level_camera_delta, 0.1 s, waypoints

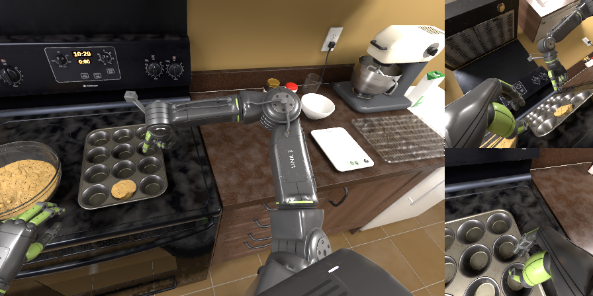R -182 579 521, -49 87 -9, 40 31 86, 24, tips 15 27 124, 24 67 125, 6 67 125, -10 40 66, -21 39 60. L -326 531 238, 14 57 81, -8 82 -57, 23, tips 15 -28 124, 23 -66 125, 6 -65 125, -10 -40 66, -21 -39 60. Camera 1570, 7 73 68, 100 -10 0

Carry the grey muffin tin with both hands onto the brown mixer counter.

R510503524492524508499t500500500i500500500m500499500r500500500l500500500 L500500499499500500499t500500499i500500500m500500500r500500498l500500499
